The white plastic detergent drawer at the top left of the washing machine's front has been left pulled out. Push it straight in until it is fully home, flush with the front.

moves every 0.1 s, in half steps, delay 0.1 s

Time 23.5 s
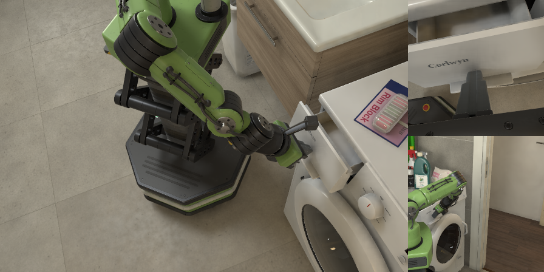C559 R547694354560577523535500406000e466608364

R533498516
R526498512
R520496511
R515496508
R509496506
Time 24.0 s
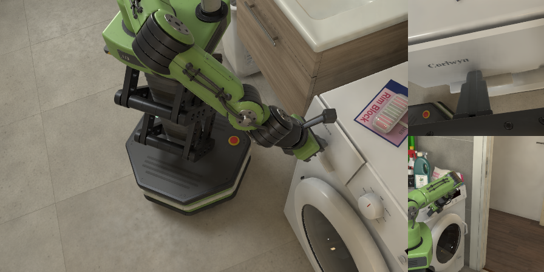C559 R555694357560577523535500406000e472610366

hold
hold
R486494497500500500540
R467488490500500500540
R443470480500500500540
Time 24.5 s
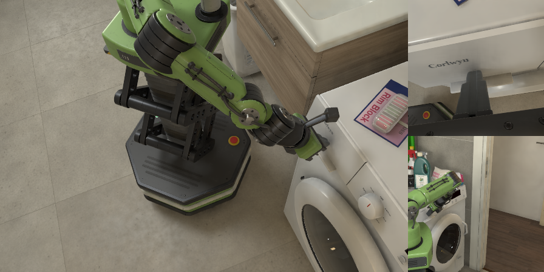C559 R556693357560577523535500406000e472609366

R432446475500500498540
R436424476500500498540
R448416483500500500540
R464420489500500502540
R477436494500500502540
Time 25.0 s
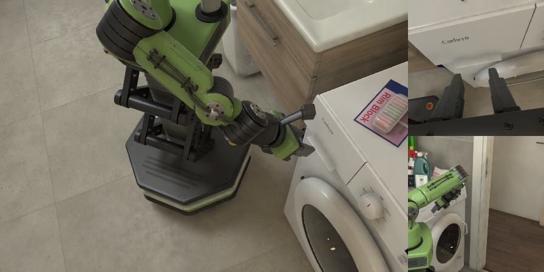C559 R541680351561576522535500406045e459597365

R488462499500498500535
hold
R498496501
hold
hold
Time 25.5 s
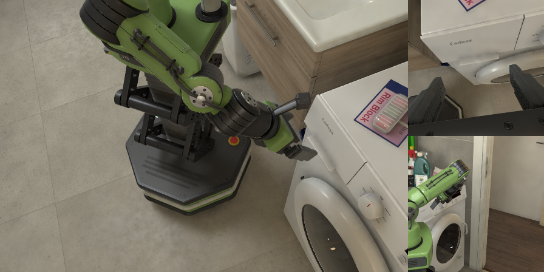C559 R538671350560577523536500407094e456591367

hold
hold
hold
hold
hold
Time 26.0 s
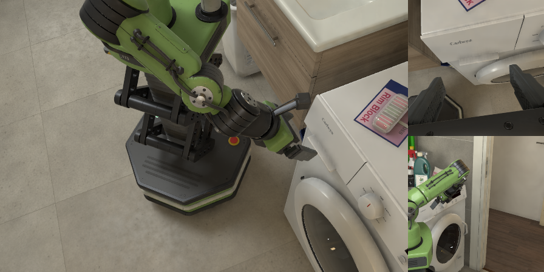C559 R538671350560577523536500407094e456591366

hold
hold
hold
hold
hold
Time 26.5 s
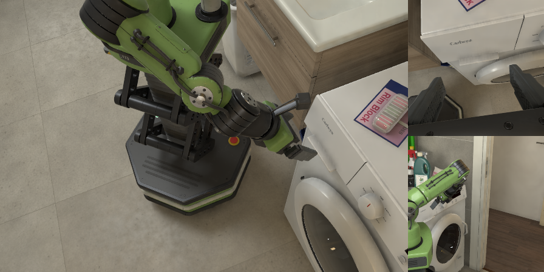C559 R538671350560577523536500407094e456591366

done
